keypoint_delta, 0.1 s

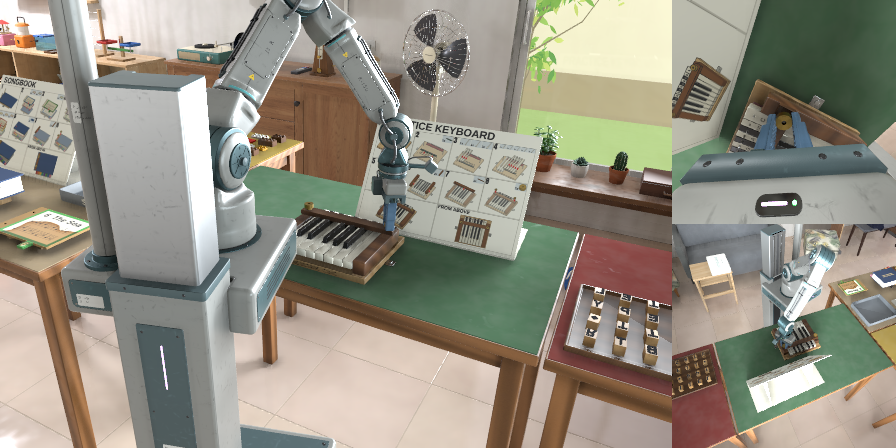R 137 575 1221, -1 100 0, 9 0 -100, 21. Base. Camera 1431, 1 43 90, 100 -2 0

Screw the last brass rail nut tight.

R502500501513500477490500522 B500500500
